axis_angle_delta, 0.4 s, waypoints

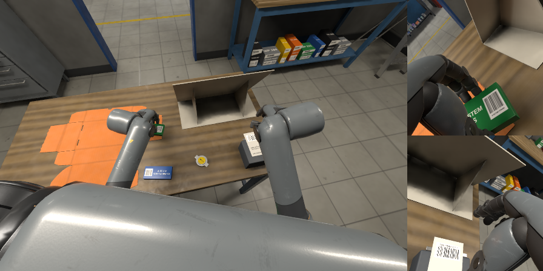R 444 -151 1013, 0 0 -100, 100 0 0, 96, tips 17 -13 122, 29 106 123, 6 107 125, -18 107 121. L 450 295 892, 0 0 -100, -100 -7 0, 51, tips 17 -9 124, 26 -76 125, 6 -77 124, -15 -77 121. Base. Head 9 61. Camera 115 11 1488, 48 8 -87, 16 -99 0

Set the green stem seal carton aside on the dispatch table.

right position: 0.0 0.0 0.0
left position: -2.2 -11.2 -1.7; rotation: -0.12 0.07 -0.99 2.1; gripper: 3.6; thumb: 0.1 -1.7 -0.1; index: -0.1 0.8 -0.1; middle: 0.0 0.5 -0.1; ring: 0.0 0.2 0.0
base: 0.0 0.0 0.0
